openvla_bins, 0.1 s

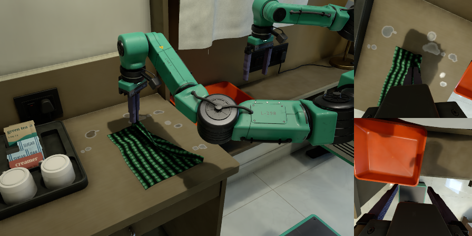R 279 -157 1068, 1 83 55, 85 -29 43, 80. L -130 -1 907, -6 81 59, 53 -47 70, 3. Camera 644, 0 -83 -56

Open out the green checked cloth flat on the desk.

128 128 128 128 128 128 255 136 122 135 126 139 133 0
